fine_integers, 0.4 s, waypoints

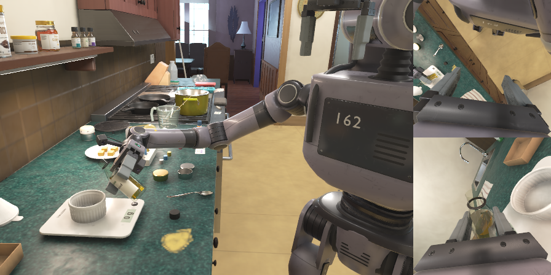R 563 -402 118, 68 71 -19, 32 -52 -79, 48. L 275 -50 438, 0 0 -100, 0 100 0, 94. Camera 858 239 468, -64 -70 -33, -74 67 2
56343,-40239,11848,-18721,1191,-10004,4845,27499,-5035,43786,-18,31400,-20,9400

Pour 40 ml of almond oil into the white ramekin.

58250,-39448,11397,-17248,3089,-7795,3906,27487,-5020,43767,-22,31407,-25,9400
